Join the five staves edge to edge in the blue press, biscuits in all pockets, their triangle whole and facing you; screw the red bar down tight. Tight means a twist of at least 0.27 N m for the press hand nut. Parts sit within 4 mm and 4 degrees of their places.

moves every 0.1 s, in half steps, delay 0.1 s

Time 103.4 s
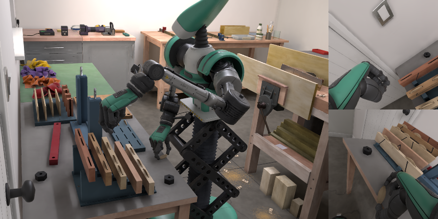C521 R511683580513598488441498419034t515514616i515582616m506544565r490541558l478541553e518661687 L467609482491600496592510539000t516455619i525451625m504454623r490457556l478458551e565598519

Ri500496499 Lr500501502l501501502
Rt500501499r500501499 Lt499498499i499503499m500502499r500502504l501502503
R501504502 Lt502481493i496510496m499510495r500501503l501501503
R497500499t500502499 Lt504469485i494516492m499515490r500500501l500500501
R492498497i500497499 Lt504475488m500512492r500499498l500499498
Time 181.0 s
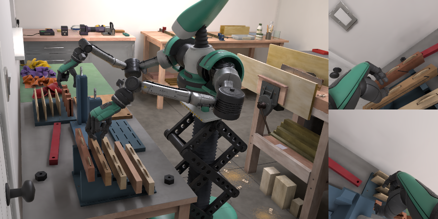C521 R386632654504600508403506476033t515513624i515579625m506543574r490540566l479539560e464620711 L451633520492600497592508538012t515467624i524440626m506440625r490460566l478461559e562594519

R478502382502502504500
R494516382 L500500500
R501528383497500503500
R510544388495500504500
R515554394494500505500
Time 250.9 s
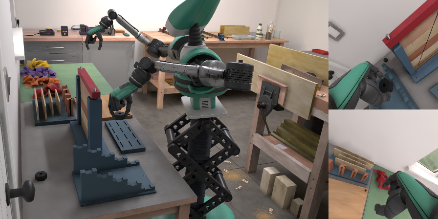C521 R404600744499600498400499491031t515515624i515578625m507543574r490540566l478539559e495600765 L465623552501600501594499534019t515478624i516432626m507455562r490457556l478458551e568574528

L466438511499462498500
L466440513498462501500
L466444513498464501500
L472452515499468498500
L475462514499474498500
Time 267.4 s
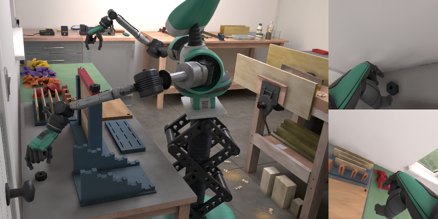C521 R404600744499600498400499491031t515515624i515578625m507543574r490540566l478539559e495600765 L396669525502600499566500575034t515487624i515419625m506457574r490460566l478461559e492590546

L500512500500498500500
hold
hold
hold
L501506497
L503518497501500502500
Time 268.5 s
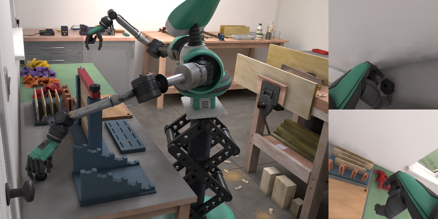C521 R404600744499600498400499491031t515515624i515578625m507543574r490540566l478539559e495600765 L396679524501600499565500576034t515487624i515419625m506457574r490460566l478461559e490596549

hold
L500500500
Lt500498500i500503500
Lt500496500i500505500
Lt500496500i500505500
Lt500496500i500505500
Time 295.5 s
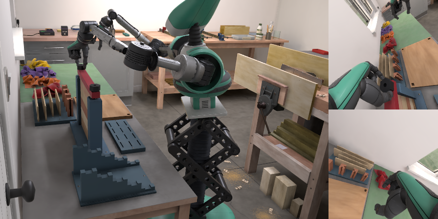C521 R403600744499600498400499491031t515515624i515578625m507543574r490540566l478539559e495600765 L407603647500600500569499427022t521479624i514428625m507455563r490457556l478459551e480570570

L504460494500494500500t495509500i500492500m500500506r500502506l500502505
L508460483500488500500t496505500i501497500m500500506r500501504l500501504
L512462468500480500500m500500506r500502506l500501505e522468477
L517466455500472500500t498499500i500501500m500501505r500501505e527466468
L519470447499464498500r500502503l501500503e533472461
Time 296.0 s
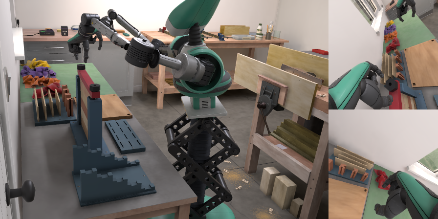C521 R404600744499600497400499491031t515515624i515578625m507543574r490540566l478539559e495600765 L408594644500600500574500433034t516487624i515420625m507456571r490459561l478461556e482565568

L521474442499462498500r500500502
L521476442497462499500l500500501
L521478442498462501500l500500501
L522482443500462500500
L521484442500462500500
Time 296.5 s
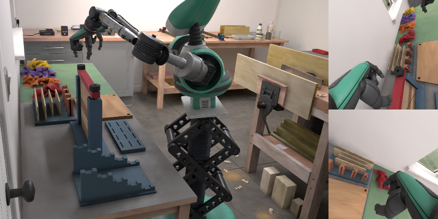C521 R404600744499600497400499491031t515515624i515578625m507543574r490540566l478539559e495600765 L413587628500600499593500463033t515487624i515420625m507457574r490460566l478461559e492559557

L521486442499462498500
L521488442499462498500e530486475
L523492441499462498500e530488475
L523494441499462498500e532490474
L523496441498462501500
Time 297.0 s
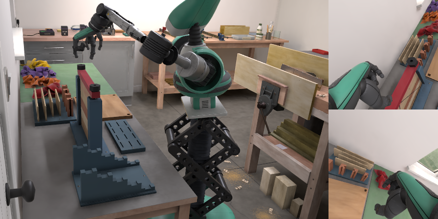C521 R404600744499600497400499491031t515515624i515578625m507543574r490540566l478539559e495600765 L418585615501600500600499492033t515487624i515420625m507457574r490460566l479461560e498557551

L523500441498462501500
L525502440499462498500
L525504440499462498500
L525506440499462498500
L525510440500464500500
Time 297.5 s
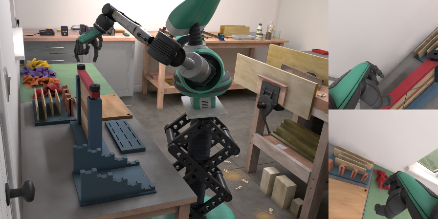C521 R404600744499600497400499491031t515515624i515578625m507543574r490540566l478539559e495600765 L424585600501600500597499525033t515487624i515420625m507457574r490460566l479461560e505557545

L524512438500464500500e527504478
L524514438499462498500e527502481
L526514437499462498500
L527518439499462498500
L527520439500462500500
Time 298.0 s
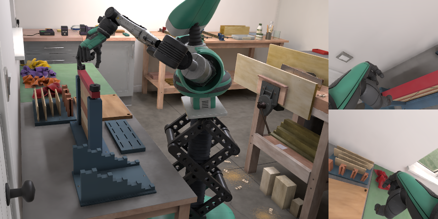C521 R404600744499600497400499491031t515515624i515578625m507543574r490540566l478539559e495600765 L430588585501600500584499555033t515487624i515420625m507457574r490460566l479461560e511558540

L525522440500462500500
L523524441498464501500
L522524448499468498500
L516522464499478498500
L510518480499488498500
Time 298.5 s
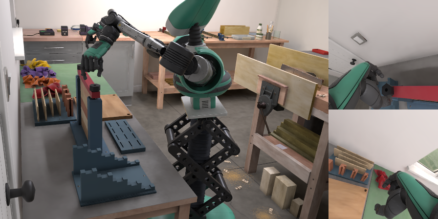C521 R404600744499600497400499491031t515515624i515578625m507543574r490540566l478539559e495600765 L436594570500600500563500578033t515487624i515420625m507457574r490460566l479461560e516563535

L505512491
hold
hold
hold
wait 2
L499500503e501494502
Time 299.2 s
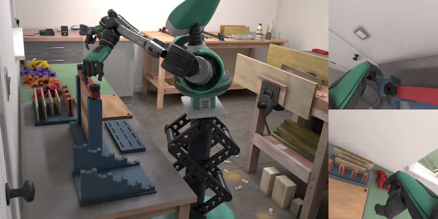C521 R404600744499600497400499491031t515515624i515578625m507543574r490540566l478539559e495600765 L438596567501600500559500581033t515487624i515420625m507457574r490460566l479461560e517564534

Le501494502
hold
hold
L503510501
L505522502501500502500
L508530503
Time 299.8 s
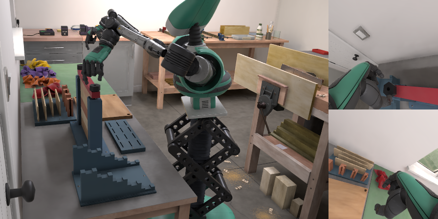C521 R404600744499600497400499491031t515515624i515578625m507543574r490540566l478539559e495600765 L438597567501600500559500581033t515487624i515420625m507457574r490460566l479461560e517564534

L507526506
L504516514
L501506526
L500500542
L503500554e474480521
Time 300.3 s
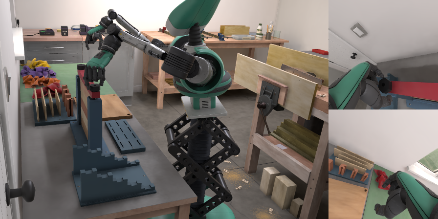C521 R404600744499600498400499491031t515515624i515578625m507543574r490540566l478539559e495600765 L439602570500600500559500581033t515487624i515420625m507457574r490460566l479461560e517565534

L519500551e487480515
L538500540
L555500514i499507500
L559500484i498507500
L543500454i498503500
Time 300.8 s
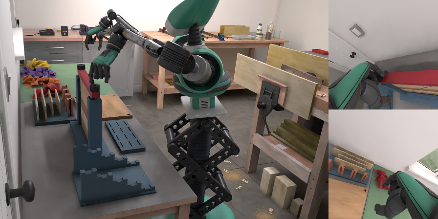C521 R403601745500600497400499491031t515515624i515578625m507543574r490540566l478539559e495600765 L443602581500600500560500580033t515487624i518421626m507457574r490460566l479461560e515562536

L516502440i497497500
L481504445i498494500
L457504465i498491500
L447502491i499491500
L451500518i501495500
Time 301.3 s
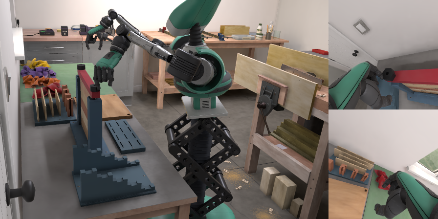C521 R404600743499600498400499491031t515515624i515578625m507543574r490540566l478539559e495600765 L446602570500600500558500581032t515487624i513422625m507457574r490460566l479461560e521567531

L467500539e463476526
L488500550e468476526
L515500546i502504501e486484513
L538500535i501507501
L555500510i500509500
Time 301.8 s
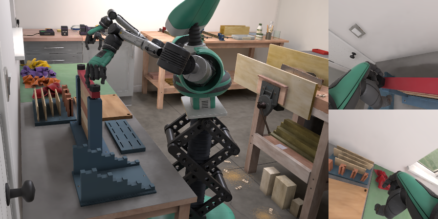C521 R403600744499600498400499491031t515515624i515578625m507543574r490540566l478539559e495600765 L439602578500600500559500581037t515487624i515412625m507457574r490460566l479461560e513563536

L560500481i499511500
L542500452i497505499
L517500437
L505502440i497495500
L500502452i497492501
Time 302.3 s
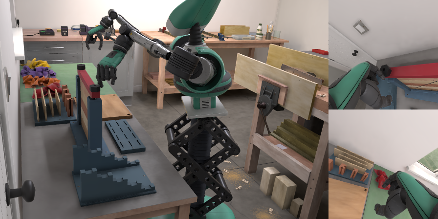C521 R404600744499600497400499491031t515515624i515578625m507543574r490540566l478539559e495600765 L450602572500600500559500581029t515487624i516428625m507457574r490460566l479461560e523568530

L481500465i498493501
L460498475i500497500
L449500495i501499500e471478518
L449500513e464476521
L467498515e473482517
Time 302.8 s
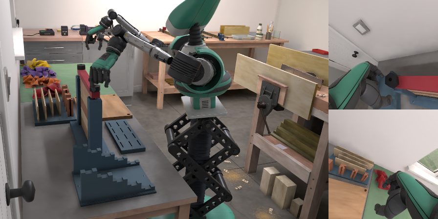C521 R404600744499600498400499491031t515515624i515578625m507543574r490540566l478539559e495600765 L442603567501600500559499581033t515487624i515420625m507457574r490460566l479461560e520566532

L485500507
L500500500
hold
hold
hold
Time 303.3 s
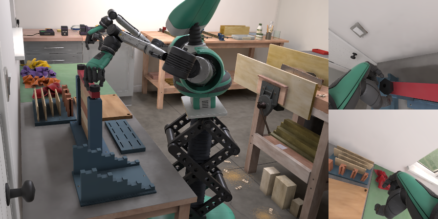C521 R404600744499600498400499491031t515515624i515578625m507543574r490540566l478539559e495600765 L439602568500600500559500581033t515487624i515420625m507457574r490460566l479461560e518566533

L500500500500488500500
L500502500500478500500t500497500i500503500
L500502500500480500500t500495500i500505500
Li500505500
Lt500496500i500505500
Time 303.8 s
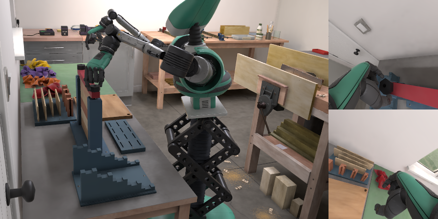C521 R404600744499600497400499491031t515515624i515578625m507543574r490540566l478539559e495600765 L439603568500600500550500587030t515484624i515422625m507457574r490460566l479461560e516565534

Lt500496500i500506500
Li500506500
Lt500497500i500506500
Lt500501500i500506500
Lt500493499i501509498
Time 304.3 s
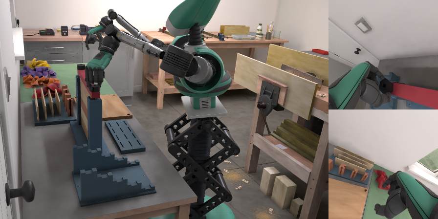C521 R404600744499600497400499491031t515515624i515578625m507543574r490540566l478539559e495600765 L439603568500600500549500587022t515480624i515431626m507457574r490460566l479461560e516565534

Lt502476494i504523492m500500498r500500498l500500498
Lt504462487i506535484m500500497r500500497l501500497
Lt505459484i507538482m500500497r500500497
Lt505458483i506539481m500500497r500500497l501499497
Lt505459483m500500497r500500497
Lm500500497r500500497l500500498
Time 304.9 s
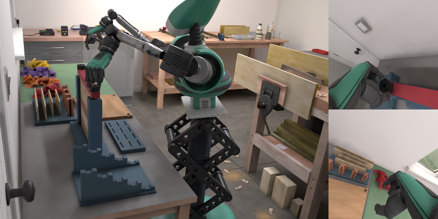C521 R404600744499600497400499491031t515515624i515578625m507543574r490540566l478539559e495600765 L439603568500600500549500587018t515478624i516433625m507457570r490460562l479460556e516565534

Lm500500497r500500497l500500498
hold
Lm500500497r500499497l500499498
L498500501500522500500
L498500501500564500500
L498500501500598500500m500499498r499499499l500499499
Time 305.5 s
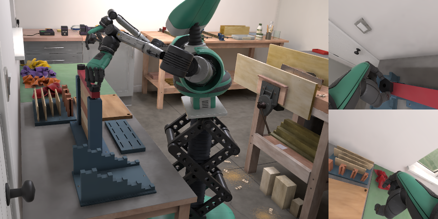C521 R404600744499600497400499491031t515515624i515578625m507543574r490540566l478539559e495600765 L439603568500600500553500585018t514477624i516432625m507457565r490459557l479459552e516565534

L498498501498610501500
L499498503498612501500
L499498503501612502500m500499500r500498499
L499498503501612502500e541528488
L499498503501612502500
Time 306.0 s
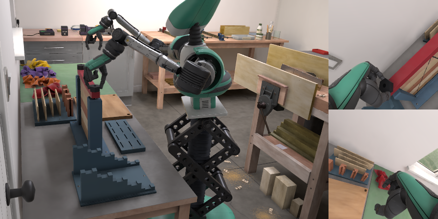C521 R404600744499600497400499491031t515515624i515578625m507543574r490540566l478539559e495600765 L439603568501600499599499511018t515477624i516432625m507455563r490458556l478458551e531577526

L499498503501612502500
L499498503501612502500
L500498504501612502500e459482512
L502498504498612501500
L503498505498604501500
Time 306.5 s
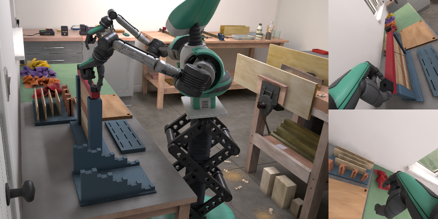C521 R404600744499600498400499491031t515515624i515578625m507543574r490540566l478539559e495600765 L439603569501600500567499426019t518477624i515433625m507455563r490457556l478458551e529577526

L503498505500588500500
L504498505500574500500
L506498504500570500500t497460483
L506498504500560500500e453486526
L506498504499544498500t494461484i508540480
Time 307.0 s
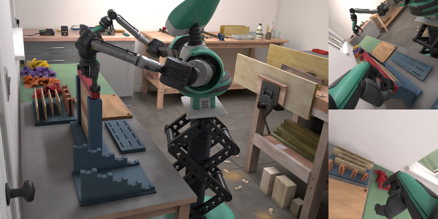C521 R403600744499600498400499491031t515515624i515578625m507543574r490540566l478539559e495600765 L438603569500600500500500400018t523477624i515432625m507455563r490457556l478458551e514574532

L506498504497530499500
L508498503499526498500
L508498503499524498500t492461484
L507498501499524498500
L507498501497522499500t491460484
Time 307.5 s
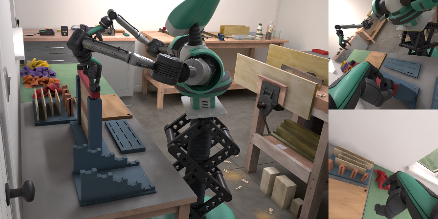C521 R403600744499600498400499491031t515515624i515578625m507543574r490540566l478539559e495600765 L439603569500600501474501404018t524477624i515433625m507455563r490457556l478458551e508572536

L507498501497518499500
L507498501497514499500t490461483i508541479
L507498501499512498500
L507498501499512498500t489461483
L507498501499512498500
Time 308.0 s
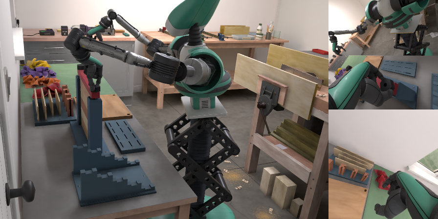C521 R403600744499600498400499491031t515515624i515578625m507543574r490540566l478539559e495600765 L439603569500600500462500407018t523477624i515432625m507455563r490457556l478458551e506572538

Lt488461483
L503498501500498500500
hold
hold
Lt488461483i507542478
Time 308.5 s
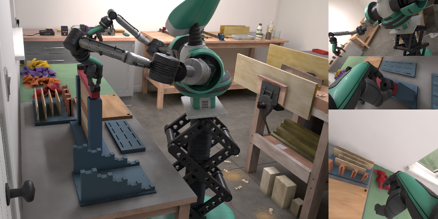C521 R404600744499600498400499491031t515515624i515578625m507543574r490540566l478539559e495600765 L439603569500600501462501408018t521477624i515432625m507455563r490457556l478458551e505572538

hold
L503498501500490500500t494477493i505525491
L503498501500464500500t499498500i500503500
L503498501500454500500t500501500i499499500
L503496501500470500500i499498500
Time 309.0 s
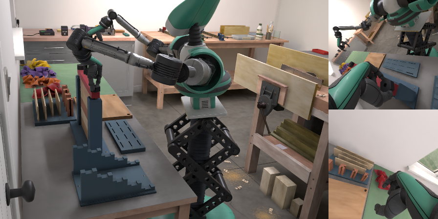C521 R403600744499600497400499491031t515515624i515578625m507543574r490540566l478539559e495600765 L439603569500600500477500403021t520479624i515431626m507455563r490457556l478458551e508573536

Lt502500499i500498499
L500496500t502501500i500498500
L500488500t500505500i500493500m500501504r500501502l500501502
L502472499t497508500i500490500m500502507r500502506l500501503
L510454502t495506500m500502507r500501504l501503504
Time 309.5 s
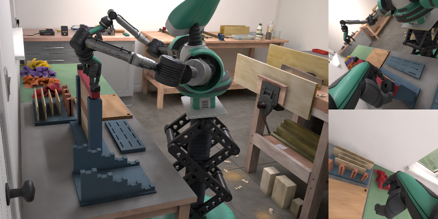C521 R403600744499600497400499491031t515515624i515578625m507543574r490540566l478539559e495600765 L439601569500600500485500401028t520483624i515425626m507456565r490458557l478459552e511573534

L524440504t496502500m500500506r500503504l501501505e509478500
L550434508i500499500m499499504r500502504e528482489
L580436511t499499500l500500503e551492476
L602448515m500500502r500500502e567506469
L608462514r500500502l500500501e572514469
